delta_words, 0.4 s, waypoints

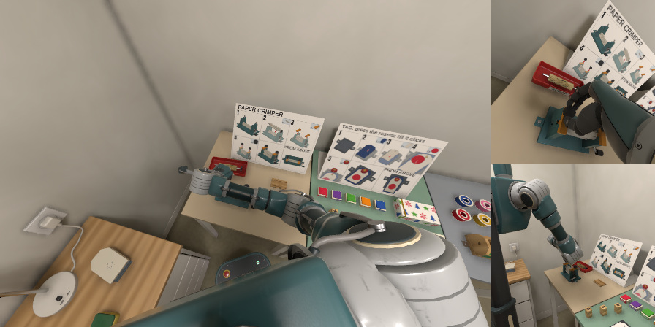R -111 674 340, 0 100 0, 41 0 91, 21, tips 16 28 124, 25 63 126, 6 63 125, -10 42 56, -22 42 51. Base. Head -17 57. Camera 779, 0 84 54, 100 0 0

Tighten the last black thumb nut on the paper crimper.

R up 1 near 1 cw 3 open 6t500497500i500503500m500503500r500500500l501499501 B500500500
